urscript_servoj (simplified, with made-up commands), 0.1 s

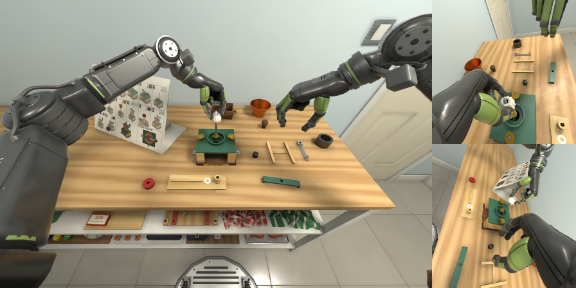R joints 90 62 -60 107 110 -82 -15, 427 -213 243, 0 1 -100, 43 90 1, 40, tips 15 19 124, 24 74 125, 7 75 125, -10 41 66, -21 39 59. L joints 96 23 -81 68 118 -70 -9, 535 0 202, -32 -18 -93, -50 86 1, 13, tips 15 -27 124, 15 -66 126, 7 -44 67, -10 -42 60, -21 -40 54. Torso joints 407. Base. Head 0 46. Camera 104 -1 498, 70 0 -72, 0 -100 0
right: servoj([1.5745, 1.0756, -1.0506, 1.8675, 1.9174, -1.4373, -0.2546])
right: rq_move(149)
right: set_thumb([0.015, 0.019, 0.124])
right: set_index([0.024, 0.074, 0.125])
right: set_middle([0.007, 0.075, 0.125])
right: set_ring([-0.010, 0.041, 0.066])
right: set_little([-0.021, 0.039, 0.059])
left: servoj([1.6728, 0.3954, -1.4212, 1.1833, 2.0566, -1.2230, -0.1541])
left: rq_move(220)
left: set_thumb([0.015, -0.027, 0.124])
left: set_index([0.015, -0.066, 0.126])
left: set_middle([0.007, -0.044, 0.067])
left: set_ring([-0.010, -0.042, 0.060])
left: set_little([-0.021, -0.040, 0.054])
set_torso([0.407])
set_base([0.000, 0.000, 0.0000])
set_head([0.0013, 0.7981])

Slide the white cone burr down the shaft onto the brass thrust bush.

right: rq_move(150)
right: set_thumb([0.015, 0.020, 0.124])
right: set_index([0.024, 0.075, 0.125])
right: set_ring([-0.010, 0.041, 0.065])
right: set_little([-0.022, 0.040, 0.059])
left: servoj([1.6336, 0.4069, -1.4233, 1.2056, 2.0377, -1.1931, -0.1632])
left: rq_move(255)
left: set_thumb([0.015, -0.031, 0.123])
left: set_index([0.016, -0.061, 0.125])
set_base([0.000, 0.000, -0.0001])
set_head([0.0024, 0.7979])
